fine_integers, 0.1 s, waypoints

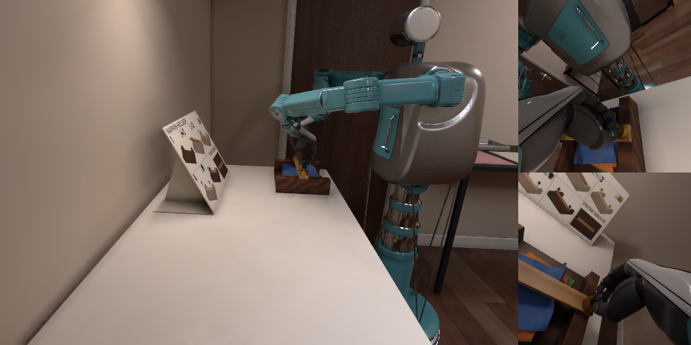R 449 -117 124, 0 0 -100, 98 -20 0, 18, tips 15 30 124, 24 63 125, 5 63 124. L 448 119 125, 0 -1 -100, 84 55 -1, 18, tips 16 -30 124, 23 -64 125, 6 -63 125. Base. Camera 602 1277 436, 1 -95 -30, -100 -2 4
44873,-11707,12410,-24331,-19856,-25,1834,1462,3011,12378,2353,6342,12455,534,6348,12419,44809,11859,12483,14895,27653,-172,1845,1579,-2991,12388,2327,-6365,12499,628,-6307,12462,0,0,0

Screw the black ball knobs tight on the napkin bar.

44947,-11715,12510,-28625,-13021,40,421,1819,5901,11179,2152,5074,12031,524,4955,11799,44765,11917,12472,21493,22967,-21,436,1813,-5977,11169,2134,-4980,12026,548,-4975,11883,17,-5,2
